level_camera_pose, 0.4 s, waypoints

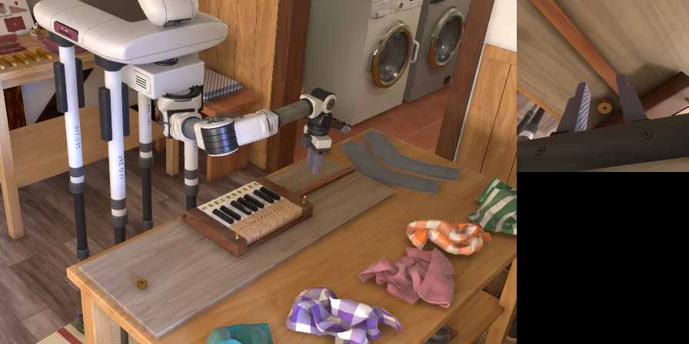R 236 938 1684, 0 100 0, 30 0 -95, 33. Base. Camera 1043, 3 50 87, 100 -7 0
R559734671500600500530500405033 B500500500

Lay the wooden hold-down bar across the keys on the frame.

R580737693500600500562500421033
